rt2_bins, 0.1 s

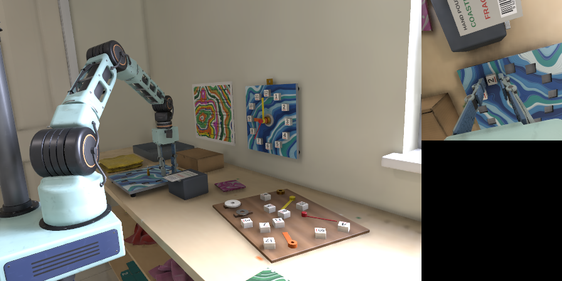R 455 421 63, 0 0 -100, -100 -3 0, 37. Base. Camera -50 -699 404, 54 82 -18, 83 -55 -7

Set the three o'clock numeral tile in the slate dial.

0 128 121 140 128 128 132 187 128 128 128
